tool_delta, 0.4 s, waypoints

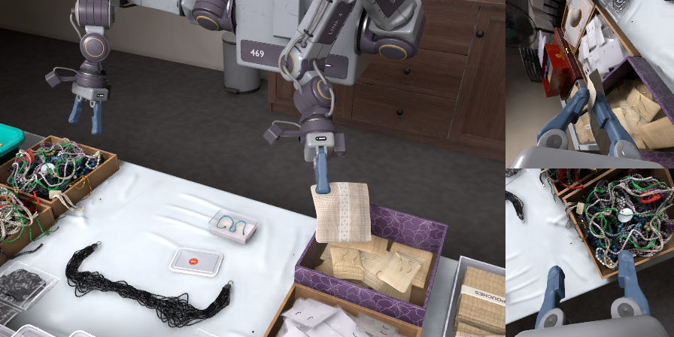R -390 549 993, -23 93 -29, -78 0 62, 72. L 114 506 679, 2 57 -82, 3 82 57, 2. Base. Camera 714, -1 56 83, 100 1 0

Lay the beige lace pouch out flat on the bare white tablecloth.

R500500500500500500500 L644544439494545533498 B500500500
